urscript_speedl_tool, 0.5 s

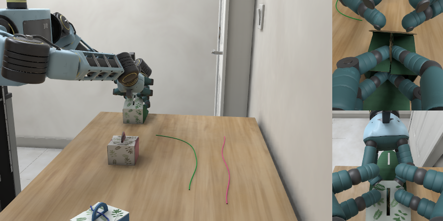R -102 287 1245, 7 50 86, 100 0 -8, 16, tips 18 -16 109, 19 16 109, -19 16 109, -19 -16 109. L -98 344 1247, 0 43 -90, -100 0 0, 0, tips 18 10 132, 19 -2 129, -19 -5 130, -19 5 130. Base. Camera 1237, 0 27 96, 100 -1 0

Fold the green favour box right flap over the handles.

speedl(in_tool([-0.001, -0.001, 0.008, 0.01, 0.02, -0.02]), a=5) # right
rq_move(219) # right
set_thumb([0.000, 0.000, 0.000]) # right
set_index([0.000, 0.000, 0.000]) # right
set_middle([0.000, 0.000, 0.000]) # right
set_ring([0.000, 0.000, 0.000]) # right
speedl(in_tool([0.000, 0.002, 0.000, 0.00, 0.00, 0.00]), a=5) # left
rq_move(255) # left
set_thumb([0.000, 0.000, 0.000]) # left
set_index([0.000, 0.000, 0.000]) # left
set_middle([0.000, 0.000, 0.000]) # left
set_ring([0.000, 0.000, 0.000]) # left
set_base([0.000, 0.000, 0.000])
